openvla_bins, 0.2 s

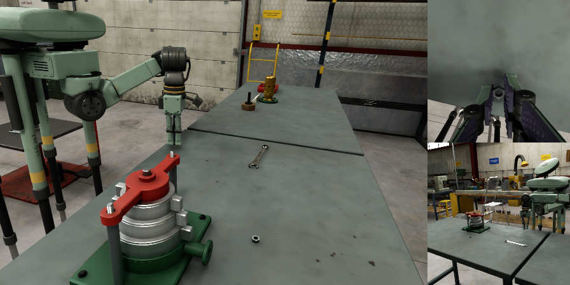R -124 -12 877, -4 92 38, -5 38 -93, 12. Base. Camera 359, 4 -92 -38

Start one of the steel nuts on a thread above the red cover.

129 112 121 128 128 128 0 128 128 128
